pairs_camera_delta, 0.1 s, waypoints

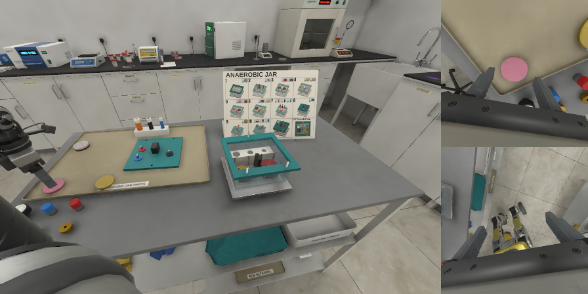R 361 48 89, 0 78 62, 68 46 -57, 110. L -550 98 525, 0 79 62, 83 34 -44, 72. Base. Camera 453, 0 -78 -62

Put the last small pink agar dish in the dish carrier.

R: position x=-1 y=+0 z=+0 rotation rx=-0.1 ry=+0.0 rz=+0.0 | L: position x=+1 y=+19 z=+16 rotation rx=+0.3 ry=-0.2 rz=+0.3 | base forward=+0 left=+0 turn_left=+0.0
